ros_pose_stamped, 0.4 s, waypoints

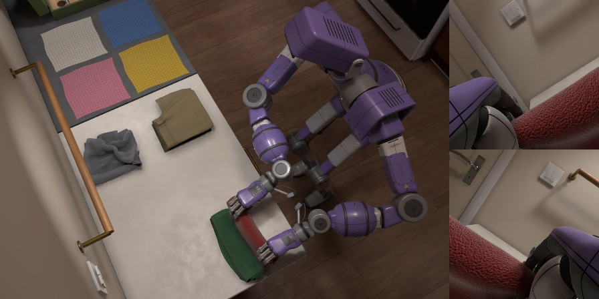R 598 210 885, 53 7 -85, 85 6 53, 21, tips 16 27 124, 21 63 126, 4 62 126, -13 58 122. L 587 374 885, 53 0 -85, -85 -6 -53, 23, tips 15 -27 124, 21 -65 125, 4 -63 125, -12 -59 122. Base. Camera 862 623 2415, -20 -39 -90, -89 46 0
right_pose: {position: {x: 0.5983, y: 0.2095, z: 0.8852}, orientation: {x: 0.651, y: 0.707, z: 0.212, w: 0.177}}
right_gripper: {position: 0.0206}
right_thumb: {thumb_x: 0.0157, thumb_y: 0.0270, thumb_z: 0.1245}
right_index: {index_x: 0.0211, index_y: 0.0629, index_z: 0.1259}
right_middle: {middle_x: 0.0039, middle_y: 0.0622, middle_z: 0.1255}
right_ring: {ring_x: -0.0130, ring_y: 0.0577, ring_z: 0.1218}
left_pose: {position: {x: 0.5872, y: 0.3736, z: 0.8852}, orientation: {x: -0.700, y: 0.660, z: -0.199, w: 0.188}}
left_gripper: {position: 0.0226}
left_thumb: {thumb_x: 0.0153, thumb_y: -0.0266, thumb_z: 0.1244}
left_index: {index_x: 0.0212, index_y: -0.0650, index_z: 0.1255}
left_middle: {middle_x: 0.0040, middle_y: -0.0634, middle_z: 0.1250}
left_ring: {ring_x: -0.0123, ring_y: -0.0591, ring_z: 0.1216}
base: {forward: 0.0000, left: 0.0000, turn_left: 0.000}

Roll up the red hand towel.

right_pose: {position: {x: 0.5960, y: 0.2093, z: 0.8809}, orientation: {x: 0.648, y: 0.704, z: 0.221, w: 0.186}}
right_gripper: {position: 0.0174}
right_thumb: {thumb_x: 0.0154, thumb_y: 0.0286, thumb_z: 0.1239}
right_index: {index_x: 0.0210, index_y: 0.0615, index_z: 0.1249}
right_middle: {middle_x: 0.0039, middle_y: 0.0617, middle_z: 0.1254}
right_ring: {ring_x: -0.0129, ring_y: 0.0570, ring_z: 0.1216}
left_pose: {position: {x: 0.5847, y: 0.3733, z: 0.8806}, orientation: {x: -0.698, y: 0.657, z: -0.206, w: 0.196}}
left_gripper: {position: 0.0206}
left_thumb: {thumb_x: 0.0147, thumb_y: -0.0281, thumb_z: 0.1237}
left_index: {index_x: 0.0212, index_y: -0.0651, index_z: 0.1253}
left_middle: {middle_x: 0.0040, middle_y: -0.0628, middle_z: 0.1249}
left_ring: {ring_x: -0.0123, ring_y: -0.0582, ring_z: 0.1216}
base: {forward: -0.0002, left: 0.0000, turn_left: 0.000}
